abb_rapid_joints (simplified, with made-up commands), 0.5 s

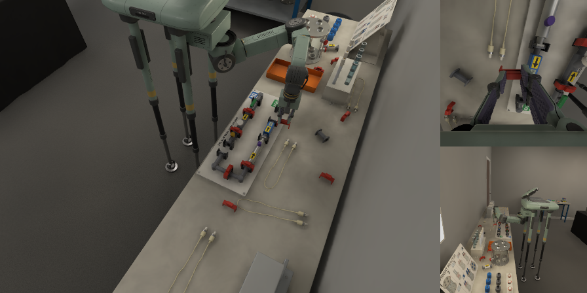R joints -41 104 77 120 72 95 2, 600 -147 142, 1 1 -100, -99 -12 -1, 27. Torso joints 618. Base. Camera 689 -1024 1080, -25 53 -81, 91 41 -1
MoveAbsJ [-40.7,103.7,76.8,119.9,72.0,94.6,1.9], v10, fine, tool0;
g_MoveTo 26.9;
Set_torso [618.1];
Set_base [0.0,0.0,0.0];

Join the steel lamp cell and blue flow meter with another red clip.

MoveAbsJ [-32.4,102.3,79.4,127.2,73.8,91.0,-2.4], v200, fine, tool0;
g_MoveTo 0.0;
